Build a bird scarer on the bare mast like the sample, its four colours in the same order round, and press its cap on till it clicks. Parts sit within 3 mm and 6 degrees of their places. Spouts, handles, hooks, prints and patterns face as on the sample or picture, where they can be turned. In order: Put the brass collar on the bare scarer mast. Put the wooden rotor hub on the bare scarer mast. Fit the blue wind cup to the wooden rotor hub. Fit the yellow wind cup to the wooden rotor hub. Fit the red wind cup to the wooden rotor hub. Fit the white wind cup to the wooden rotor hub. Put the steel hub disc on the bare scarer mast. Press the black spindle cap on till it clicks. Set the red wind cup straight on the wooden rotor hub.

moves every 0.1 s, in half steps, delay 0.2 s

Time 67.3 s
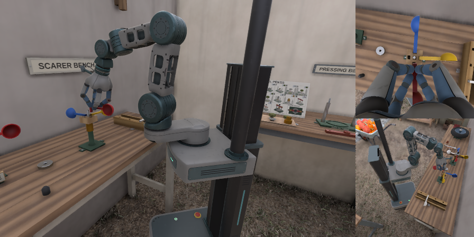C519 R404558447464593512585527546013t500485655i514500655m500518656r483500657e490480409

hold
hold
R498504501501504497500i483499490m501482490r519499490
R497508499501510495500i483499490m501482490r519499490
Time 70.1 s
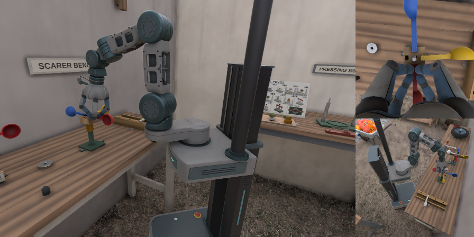C519 R403568447478597510591517539013t500485654i514500654m500518656r483500656e479479414

R504504502502492508500
R503504505501484502500
R503504510500474500500
R503504512500468500500
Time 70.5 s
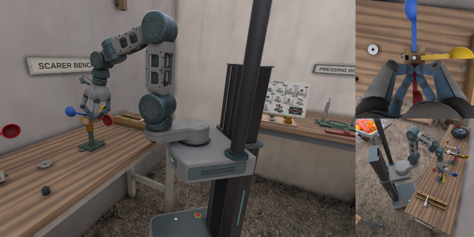C519 R404568447471595511587521545013t500485654i514500654m500518656r483500656e483479412

R504504514499466498500
R502504515499464498500
R502504515499462498500
R501504513500462500500
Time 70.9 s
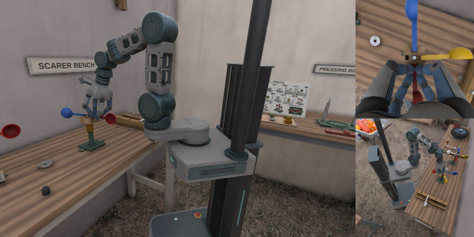C519 R404568450470595504574521564013t500485654i514500654m500518656r483500656e482479415

R499504514500464500500
R499504514499464498500
R498504515499462498500
R497504514500462500500
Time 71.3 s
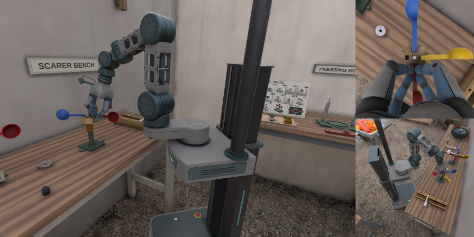C519 R404568452470595496554521582013t500485654i514500654m500518656r483500656e480479421

R497504514500464500500
R494504513499464498500
R494504513499464498500
R494506513500462500500
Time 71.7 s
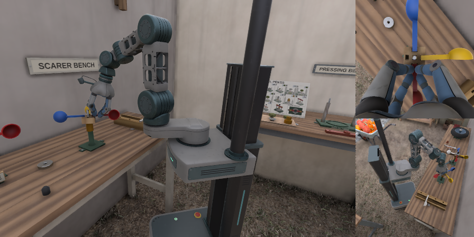C519 R403568455472595488530521593013t500485654i514500654m500518656r483500656e476479427

R493506511500462500500
R491504512500464500500
R490504511499464498500
R490506511499464498500
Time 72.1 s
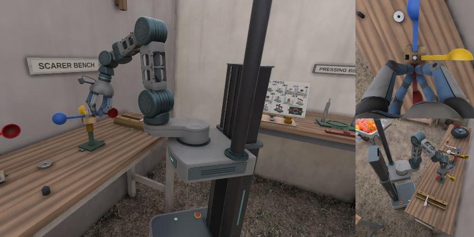C519 R402568457476595481504521598013t500485654i514500654m500518656r483500656e471479434

R489506509500464500500
R491506508500466500500
R491504505500470500500
R493504504500478500500
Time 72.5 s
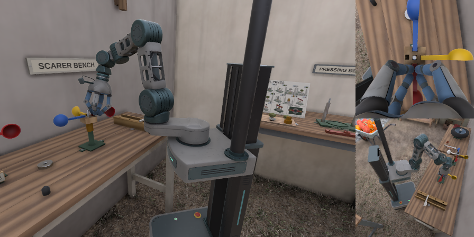C519 R400568459482595475479521595013t500485654i514500654m500518656r483500656e466481441

R497506502500486500500
hold
hold
R500504500t500507497i487500493m500485492r515500492
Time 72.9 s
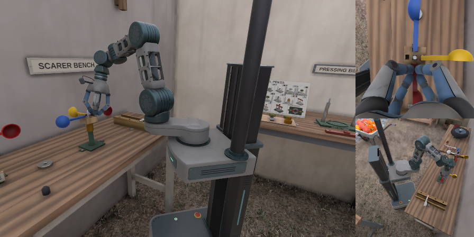C519 R399568459485595473468521592013t500485654i514500654m500518656r483500656e464481444

R500502500t500502499i496500498m500495498r505500498
Rt500499500i501500500m500501500r499500500
R500500500t500497500i503500500m500503500r497500500
R500498500t500494500i506500500m500505499r495500499
R500492500t500485502i516500502m500512500r488500500
R501476502t500487503i516500503m500512501r486500501
R502460503502500499500i510500502m500507501r492500501
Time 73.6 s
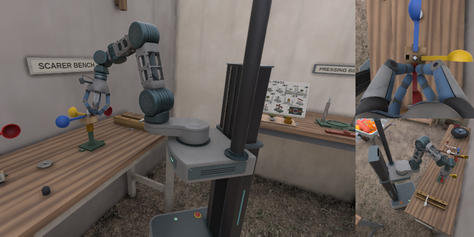C519 R399568459485595473469521592023t500480654i518500654m500523656r478500656e464481444

R511444510504500500500i504500501
R521432520510500501500
R540442539521502504500t500499500r501500500
R554464556528502504500
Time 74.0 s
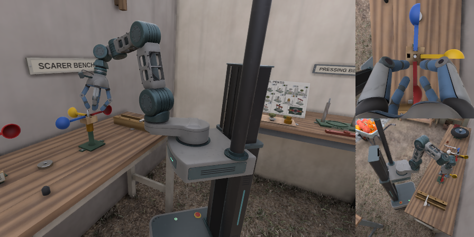C519 R400558461485596476469519593043t500469657i531500657m500531657r468500657e468480442

R567490565530502503500
R571510572530502503500e545500443
R573526573527500503500
R572536571524500502500
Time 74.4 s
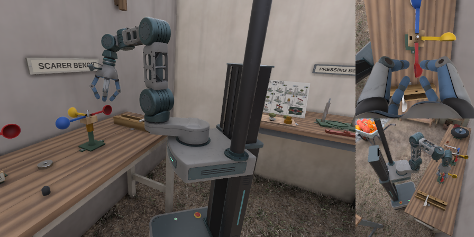C519 R412552474481598495470499595044t500469657i531500657m500531657r469500657e479479431

R572542574519502500500
R569546573514502501500
R567548570
R567552570
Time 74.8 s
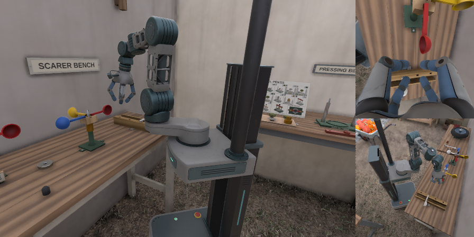C519 R427559490479597510471484594044t500469657i531500657m500531657r469500657e483480428

R565554571502498499500
R563554567
R558550559
R548544550
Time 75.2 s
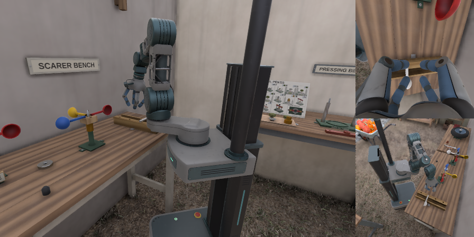C519 R441571505479597512470482594044t500469657i531500657m500531657r469500657e482479438

R537532539502500499500
R524522525
R512510512
hold
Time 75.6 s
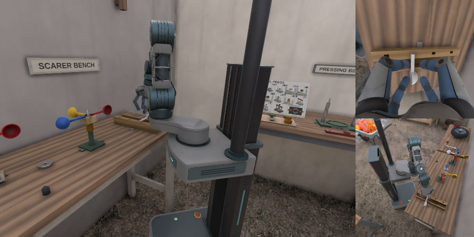C519 R451579515479597512469482593044t500469657i531500657m500531657r469500657e482479448

hold
hold
R497500499495500499500
R496502500489500497500
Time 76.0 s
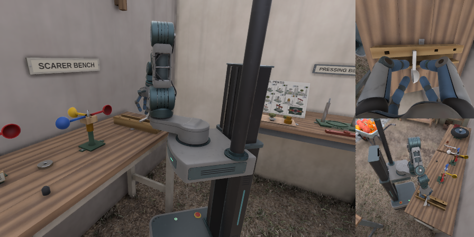C519 R452580516479597512469481593044t500469657i531500657m500531657r469500657e482479449

R493504500482498497500
R490506499475498496500
R485514498469498495500
R480522498466498494500
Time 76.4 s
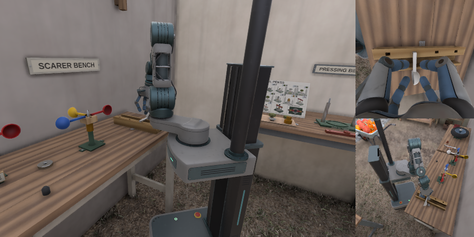C519 R451581515481598502468492594044t500468657i531500657m500531657r469500657e480480457

R483530499469498495500
R487534498474498495500
R493536500482498497500
R496536500490498499500
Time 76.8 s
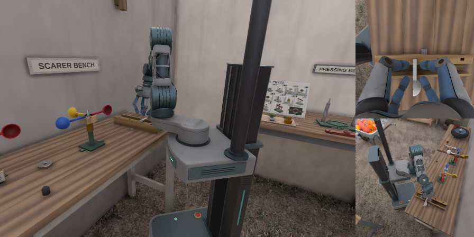C519 R447586514486597479467515593044t500469657i531500657m500531657r469500657e477484474

R499532498
R502526499
R500514500
hold
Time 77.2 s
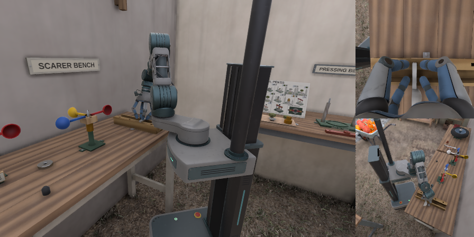C519 R446593514487595472467522592044t500469657i531500657m500531657r469500657e476487480

hold
hold
R500498500t500511500i490500500m500489500r511500500
hold
R500498500t500512500i489500500m500488500r512500500
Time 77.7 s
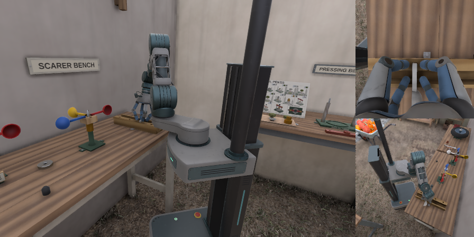C519 R446594514487595473467522592043t500469657i530500657m500531657r469500657e476487481

R500498500t500503500i497500500m500497500r503500500
Rt500504498i494500497m500493497r507500497
Rt500507496i488500494m500486493r514500493
Rt500512493i481500489m500479488r521500488
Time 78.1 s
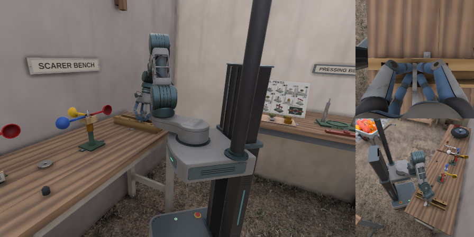C519 R446594514487595473467522592021t500481657i520500657m500521658r479500658e476487480

hold
Ri486500492
R500496500m500482490
R500482500
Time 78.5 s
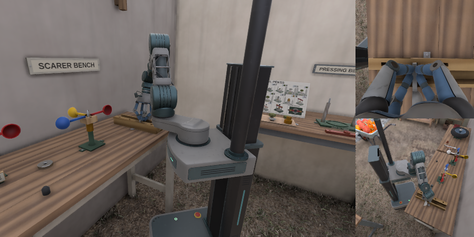C519 R446594514487595473467522592013t500485654i514500654m500517656r482500656e476487480

R499464498
R498450497500504500500
R498442492500508500500
R493440483502518499500
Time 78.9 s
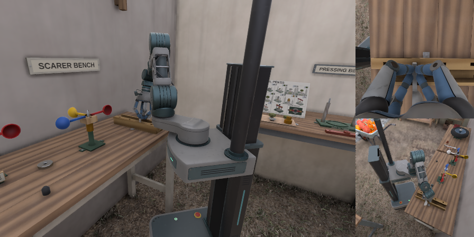C519 R446588514487595473467522592013t500485654i514500654m500517656r482500656e477485477

R485444474502528496500
R478448462504536495500
R473450455504538495500
R469452448503538498500
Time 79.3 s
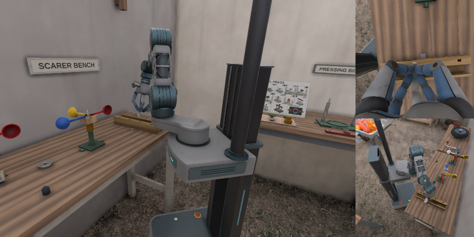C519 R444576510484596477483520596013t500485654i514500654m500517656r482500656e478481464

R465454444503538498500
R461456437502538499500
R459458431503538501500
R457462428503540501500
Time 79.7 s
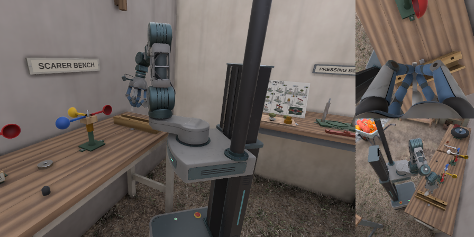C519 R437566498481597486512517598013t500485654i514500654m500517656r482500656e479479447

R455466424501540502500
R452470424501538502500
R452472424502538503500
R452476424500538504500
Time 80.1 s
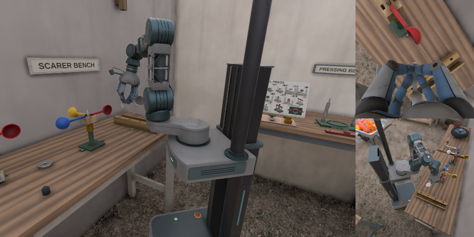C519 R427558483477597494539515591013t500485654i514500654m500517656r482500656e482479429

R455480424499538505500
R457484428500538507500
R459490431501538506500
R461494435500538507500
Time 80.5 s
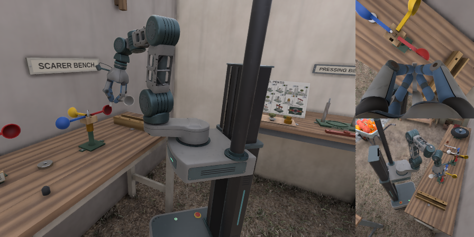C519 R417553467473596501563517576013t500485654i514500654m500517656r482500656e486480416

R463500441501538509500
R468506449501538509500
R472510454499536510500
R479516464499532510500
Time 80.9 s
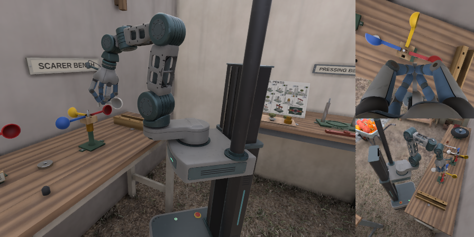C519 R408552453469595510581521555013t500485654i514500654m500517656r482500656e490480410

R485522471500526507500i485499491r518499490
R492528482500516504500
R495530491499508503500
R499522498
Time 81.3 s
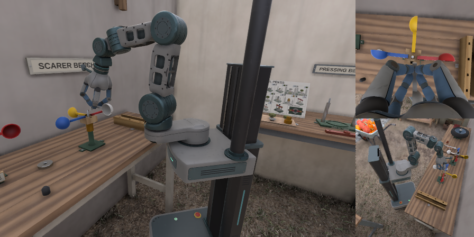C519 R404556446466593516590526536013t500485654i514500654m500517656r482500656e491480408

hold
R500500500
hold
hold
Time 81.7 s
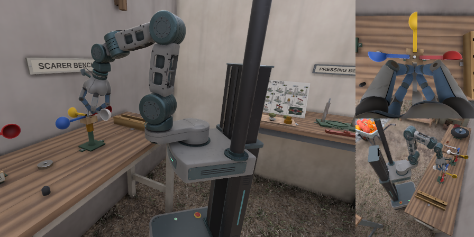C519 R404560446466593517590527534013t500485654i514500654m500517656r482500656e490479408

R497504499497504495500
R496508498495508491500
R495510499494510490500
R496510498494510490500
R497514499t500508496i485499491m501483491r518499490
